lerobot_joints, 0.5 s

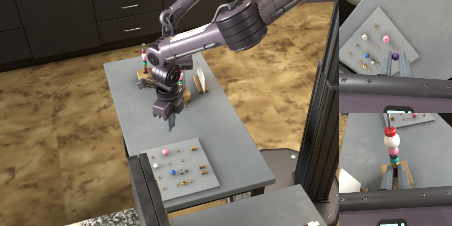R joints 40 15 -65 28 -61 32 -15, 457 -30 58, -9 86 -50, 99 10 0, 9. L joints 77 38 -114 78 -56 -4 101, 496 243 122, 0 0 -100, -50 -86 0, 14. Torso joints 931. Base. Camera 450 1227 1067, 3 -74 -67, -100 0 -5
{"right_j1.pos": 40.1, "right_j2.pos": 14.5, "right_j3.pos": -64.9, "right_j4.pos": 28.4, "right_j5.pos": -61.4, "right_j6.pos": 32.5, "right_j7.pos": -14.5, "right_grip.pos": 8, "left_j1.pos": 76.7, "left_j2.pos": 38.1, "left_j3.pos": -114.0, "left_j4.pos": 78.3, "left_j5.pos": -56.2, "left_j6.pos": -4.5, "left_j7.pos": 100.9, "left_grip.pos": 13, "t1.pos": 930.7, "forward.pos": 0.0, "left.pos": 0.0, "turn_left.pos": 0.0}

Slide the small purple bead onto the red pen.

{"right_j1.pos": 40.1, "right_j2.pos": 14.8, "right_j3.pos": -65.3, "right_j4.pos": 29.0, "right_j5.pos": -61.0, "right_j6.pos": 32.7, "right_j7.pos": -14.0, "right_grip.pos": 0, "left_j1.pos": 79.2, "left_j2.pos": 28.3, "left_j3.pos": -109.5, "left_j4.pos": 85.2, "left_j5.pos": -64.6, "left_j6.pos": -8.0, "left_j7.pos": 119.1, "left_grip.pos": 0, "t1.pos": 930.5, "forward.pos": -0.2, "left.pos": 0.1, "turn_left.pos": 0.0}
